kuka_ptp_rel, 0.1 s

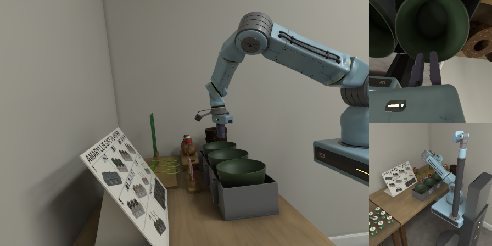R joints -5 58 -61 104 42 69 58, 485 -279 174, -1 1 -100, 36 -93 -1, 13. Torso joints 581. Base. Camera 688 748 369, -5 -99 -12, -99 6 -9

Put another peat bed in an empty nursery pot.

PTP_REL {A1 3.05, A2 0.68, A3 0.53, A4 -2.63, A5 -0.65, A6 0.64, A7 -0.80}
